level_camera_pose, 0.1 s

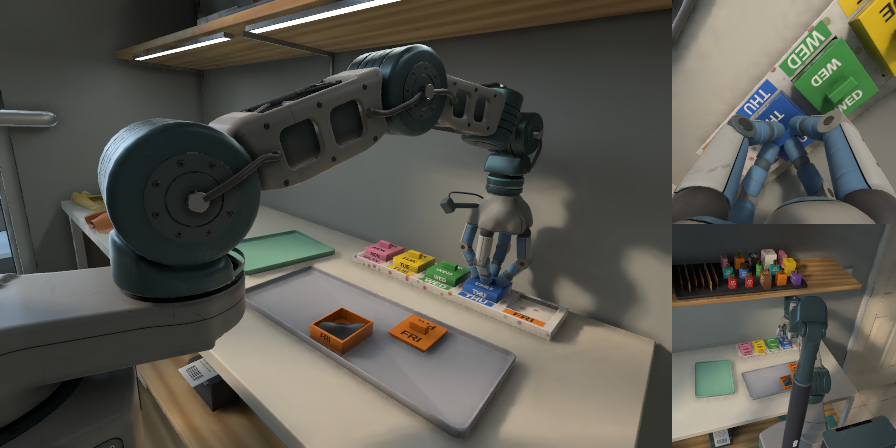R 308 267 620, 3 100 3, 71 -4 71, 6, tips 0 -12 157, 21 0 159, 0 13 156, -21 0 159. Base. Camera 1102, 1 28 96, 100 -5 0
R577567405503600503571496571006t500500500i500500500m500500500r500500500 B500500500

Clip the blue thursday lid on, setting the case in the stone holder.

R577567405503600503571496571000t500510495i478500490m500486492r522500490
